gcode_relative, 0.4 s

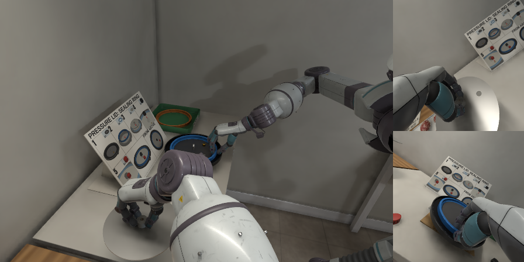R 641 -226 86, 25 5 -97, 96 12 26, 5, tips 23 50 152, 33 76 155, 10 76 154. L 726 300 198, 4 -1 -100, -100 4 -4, 17, tips 21 -38 153, 33 -77 154, 8 -74 154. Camera 485 671 730, 24 -82 -52, -95 -30 5

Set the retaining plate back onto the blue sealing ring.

T1 G91 G1 X2.6 Y-0.1 Z18.2 A0.0 B0.0 C0.0 S15.0
T1 M100 (thumb) 0.0 -6.0 0.0
T1 M100 (index) -0.9 4.8 -0.6
T1 M100 (middle) 0.1 4.7 -0.5
T2 G91 G1 X0.0 Y0.0 Z0.0 A0.0 B0.0 C0.0 S2.4
